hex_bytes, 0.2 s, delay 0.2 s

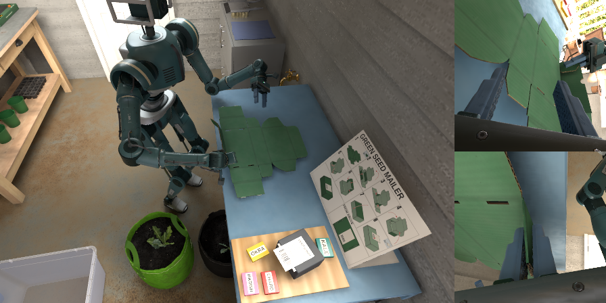R -2 912 733, 19 76 62, -95 30 -7, 7. L 164 832 1038, -3 43 -90, -68 -67 -30, 56. Base. Camera 975, 0 76 65, 100 0 0

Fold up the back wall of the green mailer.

800800800800800800FFF7FB8007FC8037FE7EE7E0800800800
